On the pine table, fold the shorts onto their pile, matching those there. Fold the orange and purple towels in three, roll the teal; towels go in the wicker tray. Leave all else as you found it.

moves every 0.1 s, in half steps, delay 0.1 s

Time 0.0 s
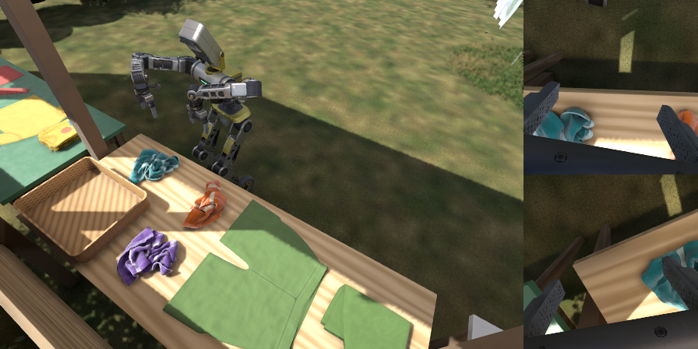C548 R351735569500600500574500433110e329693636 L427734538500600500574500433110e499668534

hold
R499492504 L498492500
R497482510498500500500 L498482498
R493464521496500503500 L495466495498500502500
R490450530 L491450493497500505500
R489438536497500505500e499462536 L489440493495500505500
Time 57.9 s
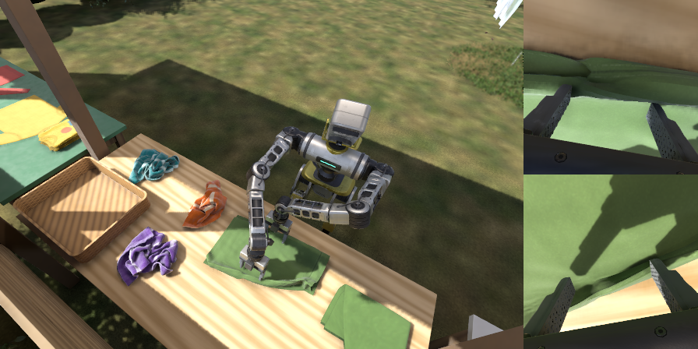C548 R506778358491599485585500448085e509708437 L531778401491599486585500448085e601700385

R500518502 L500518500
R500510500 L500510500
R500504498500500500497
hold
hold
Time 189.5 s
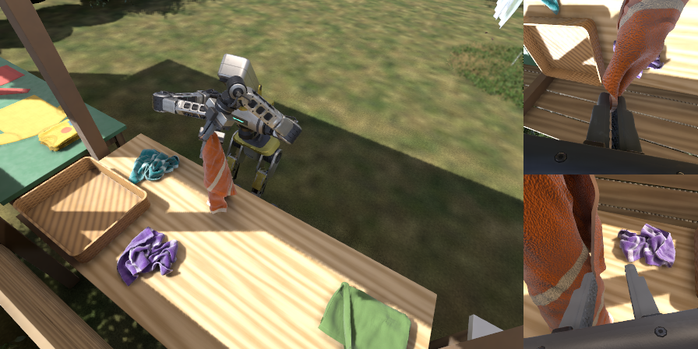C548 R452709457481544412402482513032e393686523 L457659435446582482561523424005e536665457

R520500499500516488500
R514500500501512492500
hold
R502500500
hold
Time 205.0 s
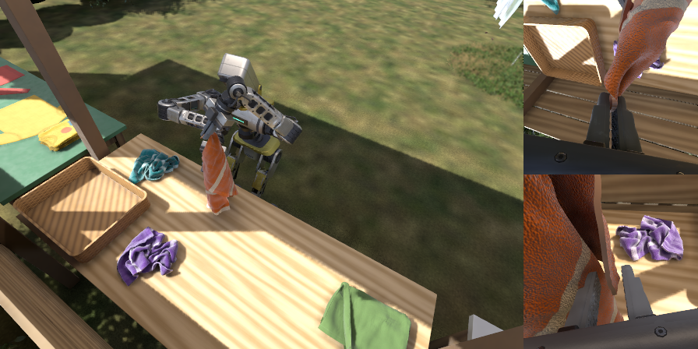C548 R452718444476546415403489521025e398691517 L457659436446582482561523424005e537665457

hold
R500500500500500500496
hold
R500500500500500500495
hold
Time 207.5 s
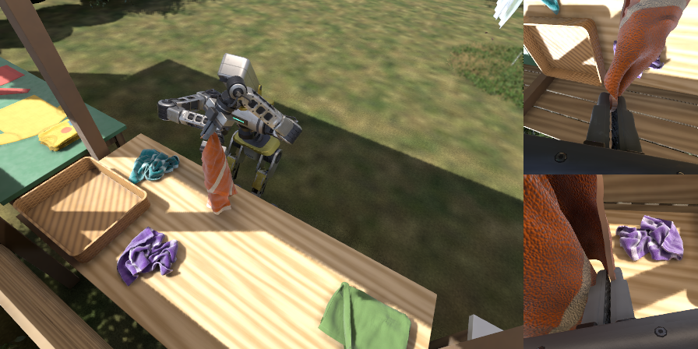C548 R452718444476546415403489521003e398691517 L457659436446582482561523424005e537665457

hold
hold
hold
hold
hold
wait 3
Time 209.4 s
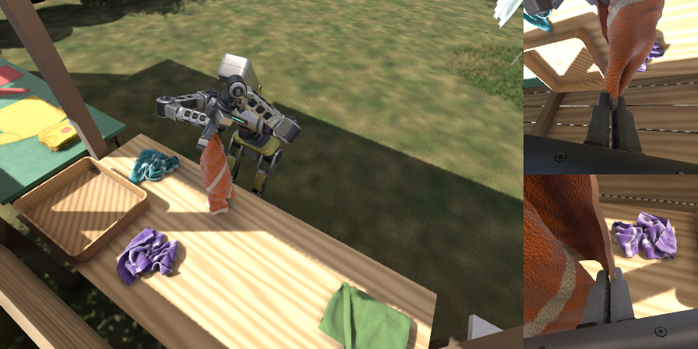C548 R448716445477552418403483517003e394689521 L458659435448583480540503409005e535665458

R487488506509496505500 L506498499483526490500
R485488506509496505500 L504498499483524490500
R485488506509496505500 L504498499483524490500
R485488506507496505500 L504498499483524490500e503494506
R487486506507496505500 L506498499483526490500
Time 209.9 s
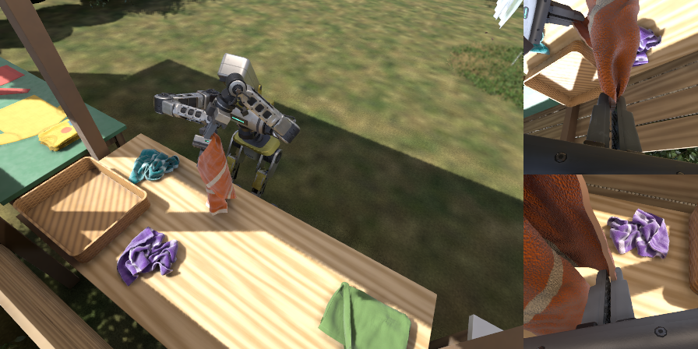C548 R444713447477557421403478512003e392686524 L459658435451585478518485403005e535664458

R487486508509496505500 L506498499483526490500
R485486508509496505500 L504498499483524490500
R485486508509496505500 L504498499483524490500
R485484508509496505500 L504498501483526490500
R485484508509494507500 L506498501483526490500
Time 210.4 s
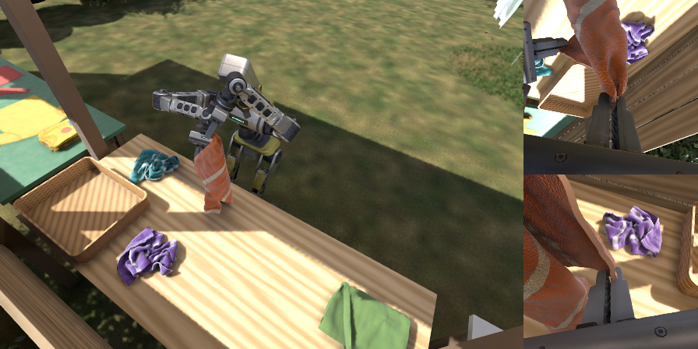C548 R440709449478562425404473506003e390684527 L461658435453585476493469405005e535664458

R485484508509492509500 L506498499484524488500
R485482510512490511500 L506498499484524488500
R483480510512488511500 L504498501484526488500
R483478510512488511500 L506498501484526488500
R483478510512490511500 L506498501484524486500
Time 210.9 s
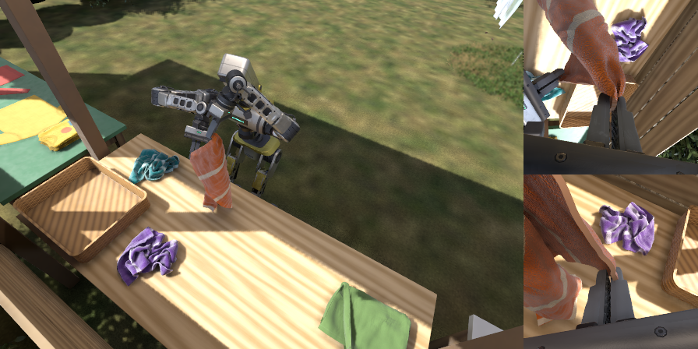C548 R436704451479567429407465495003e389681531 L462657435456586474468458415005e534663459

R483478510512490511500 L506498501484524486500
R484476512512490511500 L506498501484526488500e503494508
R484474512512490511500e500482516 L506498501486526488500
R483474510512488511500 L508496501486524488500e510486511
R483474510512488511500 L506498503484524488500e511488509
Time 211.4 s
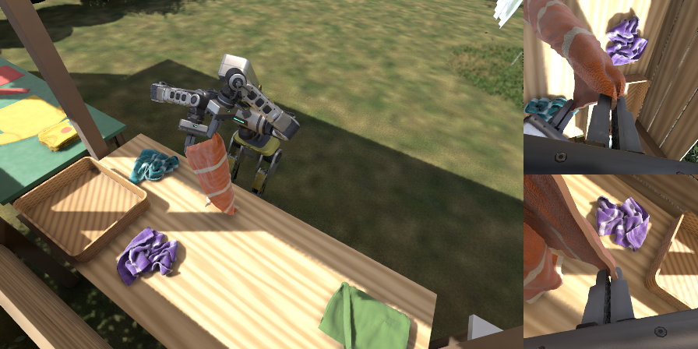C548 R432698454479572434411458483003e389678533 L464657435459587472447452430005e534662460

R484472512512490511500 L506498503484524488500
R484472512512490511500 L506498501484526488500
R484472512511490509500 L506498501484526488500
R486472512512490511500 L506498501484524486500e507492507
R486472512512490511500 L504498501484524486500e510488511
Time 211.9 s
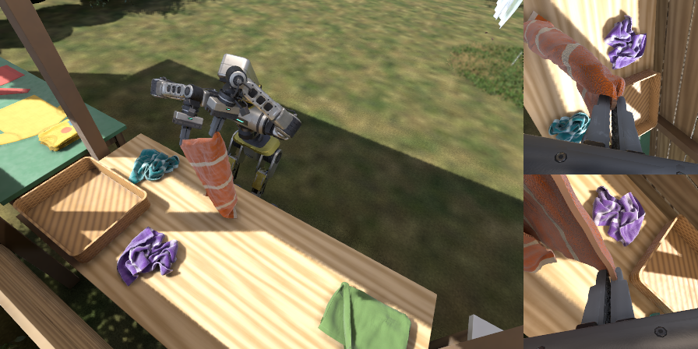C548 R427690458478577440418452468003e390673536 L465657436462587468426451454005e536660462

R488472512512488511500 L505498503484526488500
R486472512512488511500 L505500503486526488500
R488472512509488509500 L504500501488524486500
R488470512507490509500 L504500501488524484500e502490512
R488470514507490509500 L505500503488524484500
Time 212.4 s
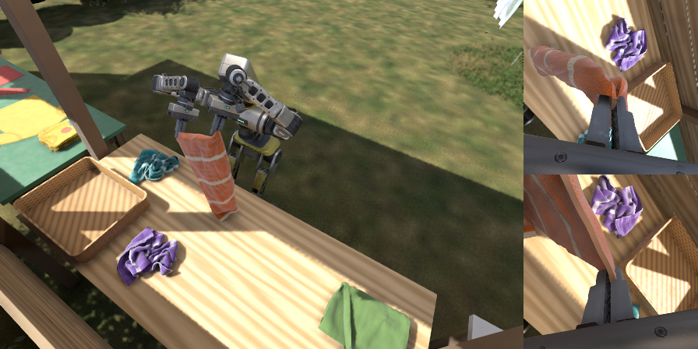C548 R424682461477581445426449455003e391670537 L466657436465587465412457479005e537659463

R490470514508488511500 L505498505488526486500e504490512
R489468512508488511500 L505500503488526486500
R489468512509488509500e514476510 L503498504488526486500
R491466511509488509500e517468518 L503500504488524486500e501492508
R492466513507488509500e517466522 L503500504488524486500e506488513
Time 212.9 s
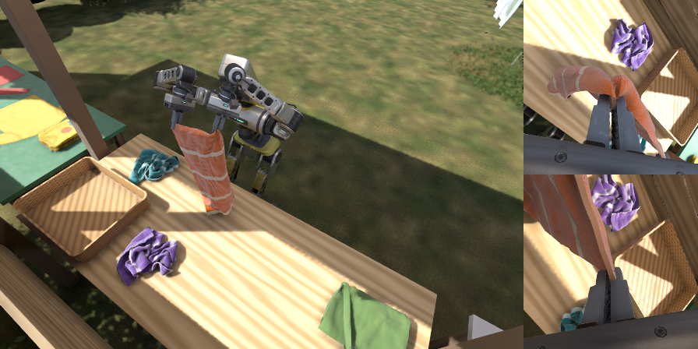C548 R421674464476583449436447444003e395664540 L467657437469588463405469505005e537657465

R492466513507488509500e519470520 L503500506488526484500
R492466513507490509500e518474514 L501498506488526484500
R492466513507490509500e520476511 L501500504488526486500
R492466513507488509500e522474515 L503500504488524486500
R494466513507488509500e525472517 L503500504488524486500
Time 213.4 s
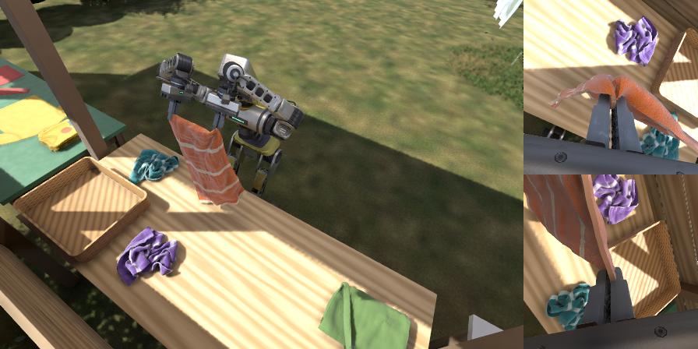C548 R419665468474584452447446434003e400657545 L468657438472587460406484530005e538656467

R495470511507490509500e524474515 L501498504490522487500
R497476508505492507500e519482507 L500500502493516491500
R497482506505494505500 L500500502495512493500
hold
L500500500498502498500
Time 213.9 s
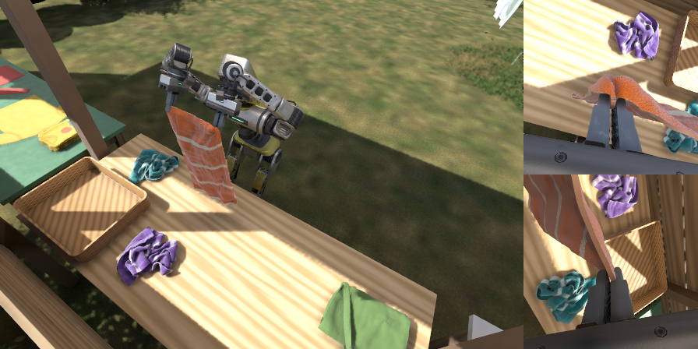C548 R417658470472585455455447428003e404653546 L468657439474587458411495545005e537655467

hold
hold
hold
hold
hold
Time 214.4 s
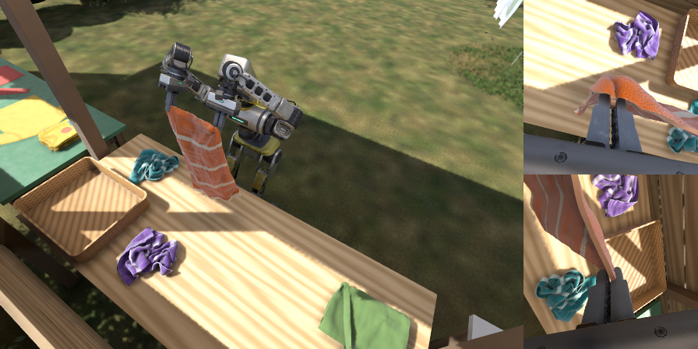C548 R417658470472585455456447428003e404653546 L468657439474587457411496545005e537655467

hold
hold
hold
hold
hold
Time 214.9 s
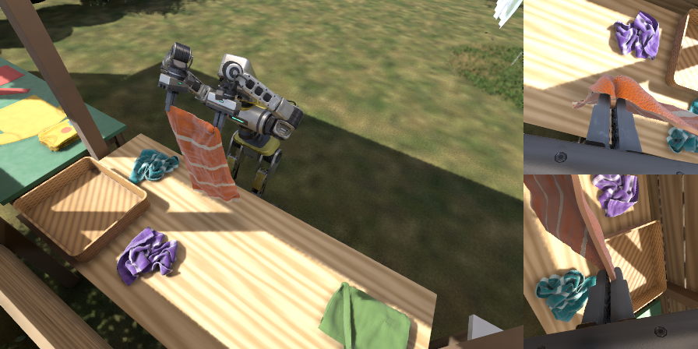C548 R417658470472585455456447428003e404653546 L468657439474587457411496545005e537655467

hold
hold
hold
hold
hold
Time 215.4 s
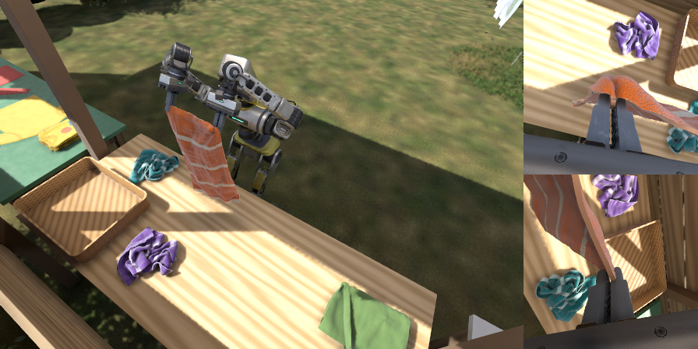C548 R417658470472585455456447428003e404653546 L468657439474587457411496545005e537655467

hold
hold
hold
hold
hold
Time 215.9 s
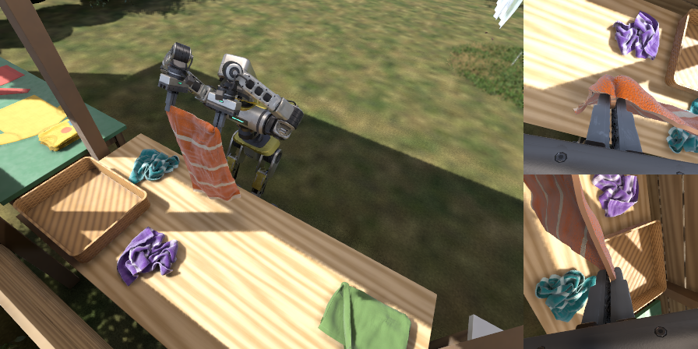C548 R417658470472585455456447428003e404653546 L468657439474587457411496545005e537655467

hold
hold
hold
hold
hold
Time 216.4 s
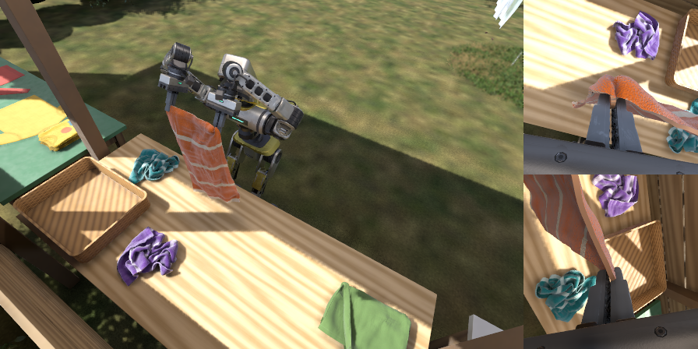C548 R417658470472585455456447428003e404653546 L468657439474587457411496545005e537655467

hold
B498500500
B488500500
B472500500
B458500500
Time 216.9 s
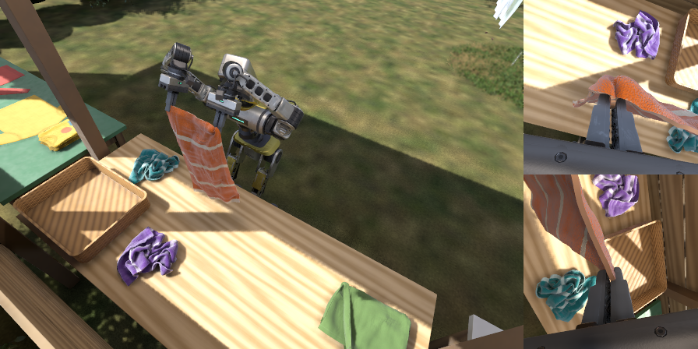C548 R418659472472585456456448427003e407653551 L469657441474587458411496545005e540655471

B451500500
B453500500
B463500500
B479500500
hold
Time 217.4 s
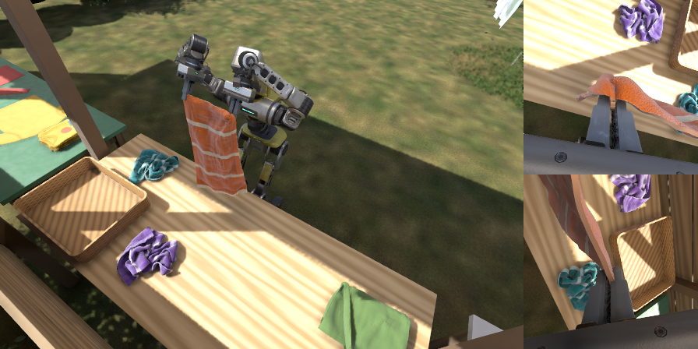C548 R431658493472585455456447428003e418653569 L482656462474586457411496545005e551655489

hold
hold
hold
hold
hold
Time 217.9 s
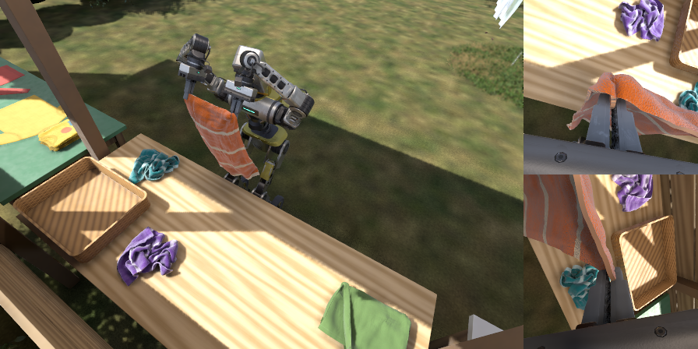C548 R431658492472585455456447428003e417653568 L482657461474587457411496545005e551655489

hold
hold
hold
hold
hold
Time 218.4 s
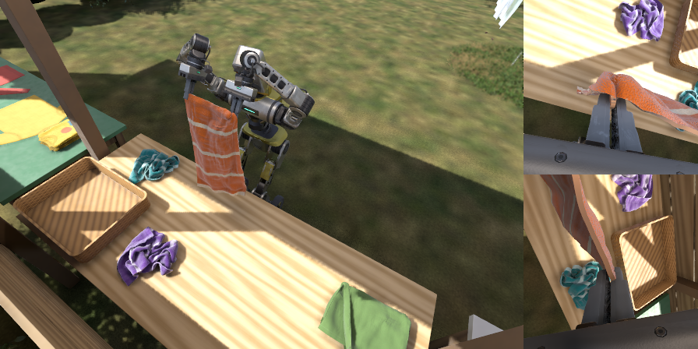C548 R431658492472585455456447428003e417653568 L482657461474587457411496545005e551655489

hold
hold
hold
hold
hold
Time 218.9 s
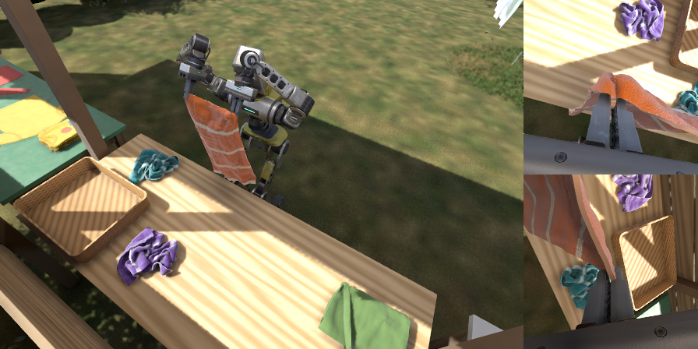C548 R431658492472585455456447428003e418653568 L482657461474587457411496545005e551655489

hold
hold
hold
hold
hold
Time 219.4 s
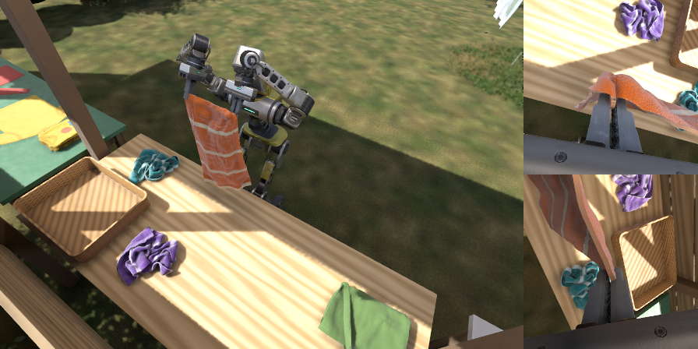C548 R431658492472585455456447428003e418653568 L482657461474587457411496545005e551655489

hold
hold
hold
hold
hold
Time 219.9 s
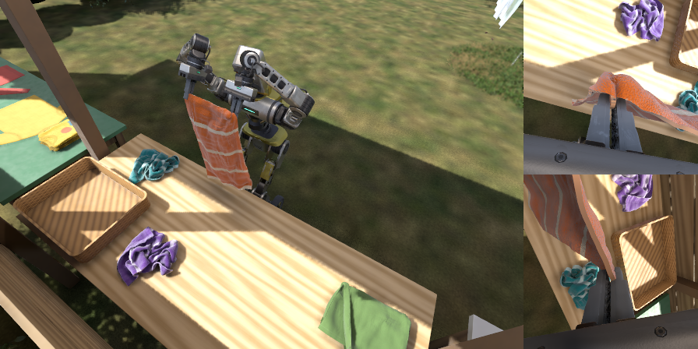C548 R431658492472585455456447428003e418653568 L482657461474587457411496545005e551655489

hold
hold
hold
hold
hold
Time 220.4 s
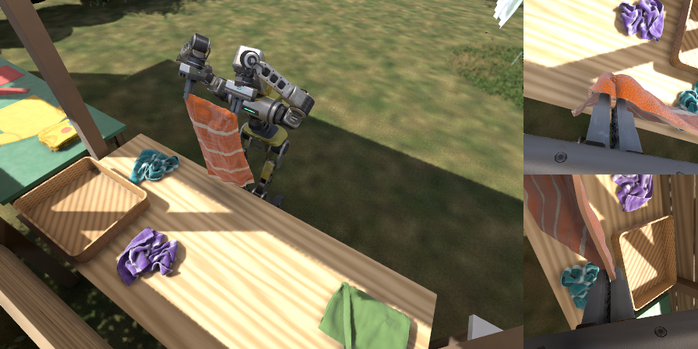C548 R431658492472585455456447428003e418653568 L482657461474587457411496545005e551655489

R503500508 L505500509
R509500519 L513502520498500500500e523494507
R512500531498500500500 L519504536496500503500e538492513
R515502538496500503500 L524508545496500503500e544494512
R518506542 L527514549496500503500e543500506
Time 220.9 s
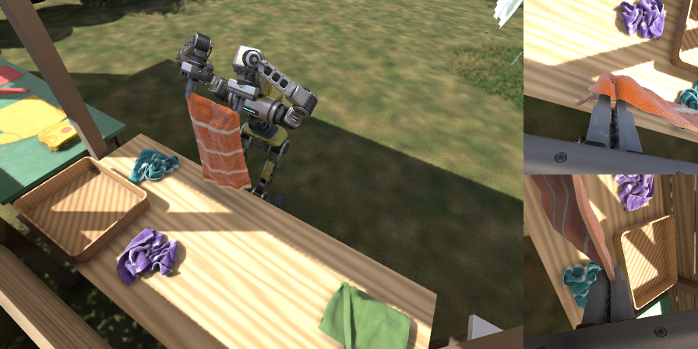C548 R433658497472584454456446428003e415653573 L485657467473585456411496545005e558654491

R518508542498500500500 L527518547496500503500e541504504
R518512540498500500500 L524522545496502503500
R515514536498500502500 L522524541496502503500
R514514530498500502500 L519526536496500503500
R516516526 L518528528496500503500
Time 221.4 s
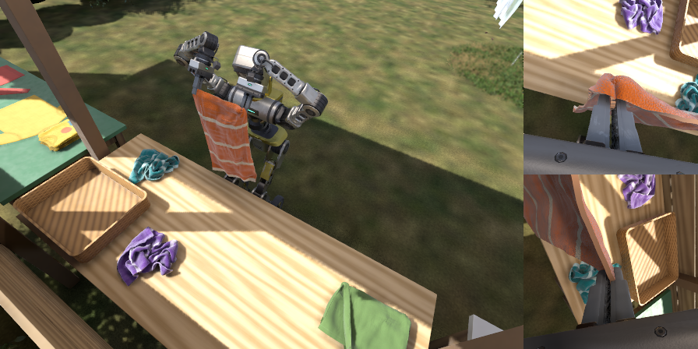C548 R437661507470583452457444430003e412653579 L491663478471583452411495546005e568656491

R513526524 L515536524500500500500
R513536522 L513544522
R511550521502498498500 L511552523504500497500e522512495
R511560519504498497500 L513558520504500497500e522514495
R510564517504500497500 L510562517504500497500e519518491
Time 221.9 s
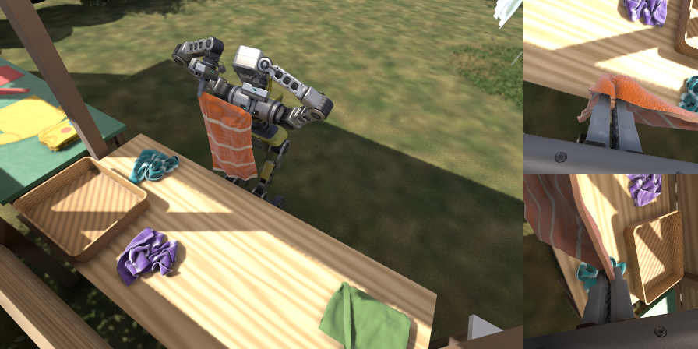C548 R441671513471583452457444429003e407656583 L495674485471583452411495545005e574660490

R510562513504500497500 L510562513504500497500e515518490
R505556509504500497500 L505552509504500497500e511514490
R503546506504500497500 L503542504504502497500e507512491
R495534493504500497500 L495532491504502497500
R487524476 L487524476
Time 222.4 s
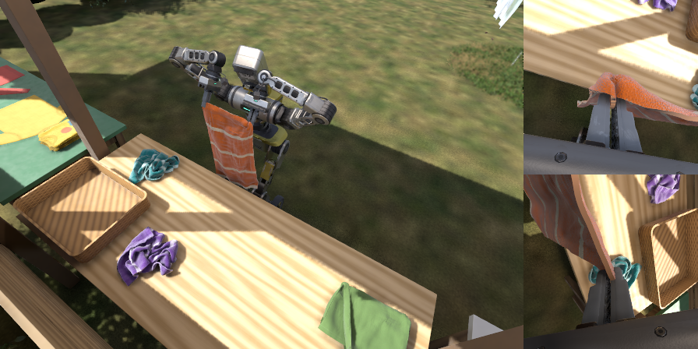C548 R443685516472585454455447428003e403659583 L497687487472585455411495546005e576663488

R474518457504500499500 L474518459502500498500
R469516448 L469516448502500498500
R468518446504498497500 L466516446502500498500
R469518450e497512480 L469518450502500498500e480508487
R472522457502500498500 L474524455502500498500
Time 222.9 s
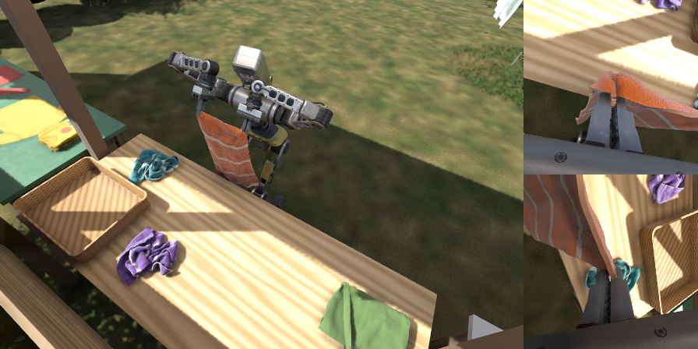C548 R435691504474587458455450426003e401663577 L489693475474587457411496546005e570666482

R476526461502500500500 L476528461504500499500
R479532463504500499500 L479532465
R479536465504500497500 L479534465502500498500
R479538467504500497500 L479536467504500497500
R479540467504500497500 L477538467504500497500
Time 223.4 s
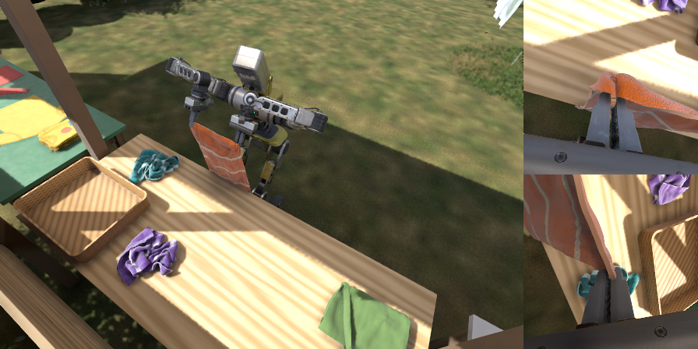C548 R430698495475588460454453425003e400667572 L484701466475588460411496545005e567669479

R479540467 L479542467
R481540468502500498500 L481542466502502498500
R481540468504500497500 L481540468504502497500
R479542467 L479540467504500497500
R479540467504500497500 L479540467504500497500
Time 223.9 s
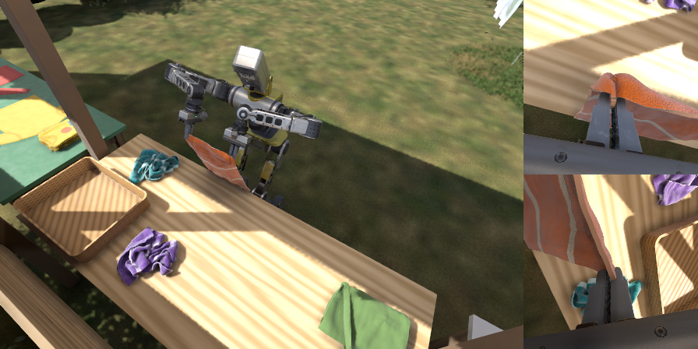C548 R424710485477590463453457423003e399674565 L478713456477590463411496546005e560675474

R479538467504500497500 L479538467504500497500
R479536467506500497500 L479536467504500497500
R479536465506498497500 L479536465504500497500
R479536465504500497500 L479536465504500497500
R479536467504500497500 L479536465506500497500
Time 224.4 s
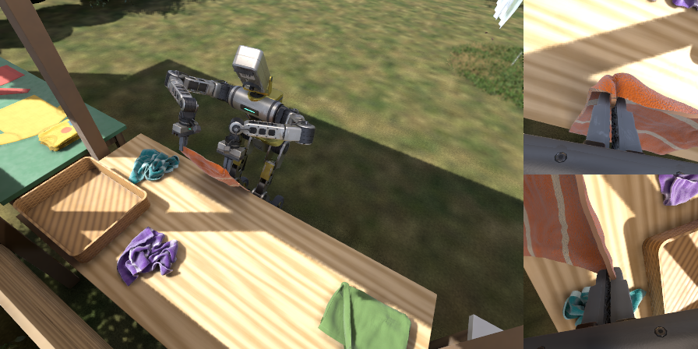C548 R418720475480592467452461421003e399679558 L472723447480592467411497545005e554681470

R479536467506500497500 L479536465506500497500
R479536465505500495500 L479536467504500497500
R479536465506500497500 L479536467504500497500e469514494
R479536467504500497500 L479536465504500497500e467514496
R479536467504500497500 L479536465504500497500
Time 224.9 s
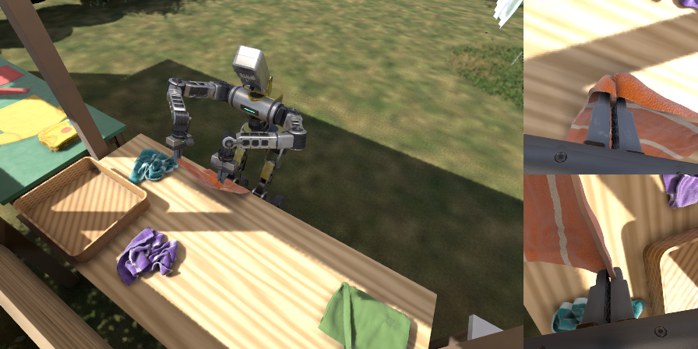C548 R413729467482594471451466420003e402684552 L467732439482594471411497545005e547685469

R479536465506500497500 L479536467506500497500
R479536465506500497500 L479534465506500497500
R479536467504500497500 L479534465504500497500
R479534469504500497500 L479534467503500495500
R482530470504500497500 L482530470
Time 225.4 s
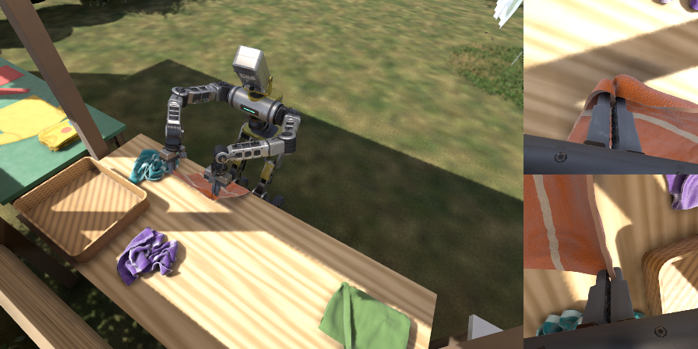C548 R406739457485596476450471418003e408693541 L460742428485596476411497545005e534692468

R487524476504500497500 L487522478502500498500
R492516483 L492514483502500500500
R495506491 L495508493
hold
hold
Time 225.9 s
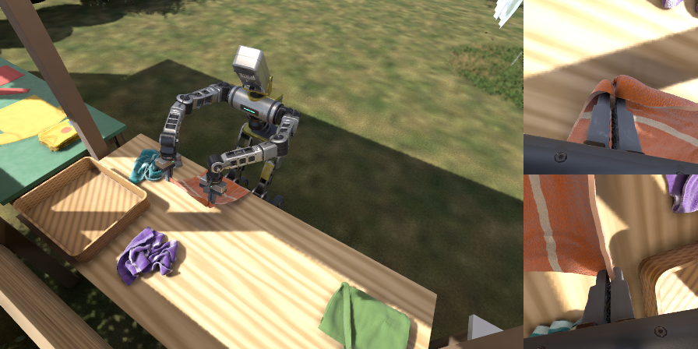C548 R404744452486597478450474418003e413696536 L458747424486597478411497545005e530695468

hold
hold
hold
L500500498
hold
